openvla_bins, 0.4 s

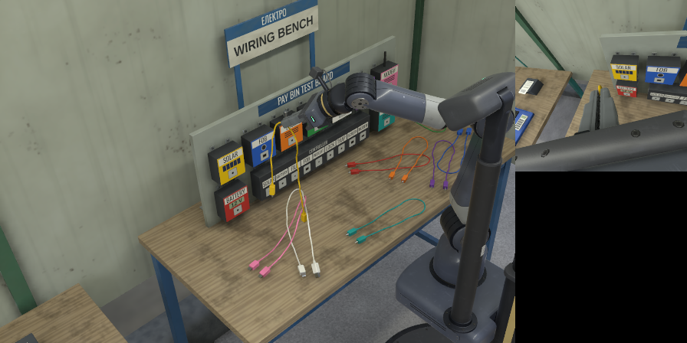R 77 -129 1497, -74 28 61, 39 -57 72, 2. Base. Camera 1242, -8 -81 -58

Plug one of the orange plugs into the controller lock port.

127 103 111 131 114 130 1 128 128 128
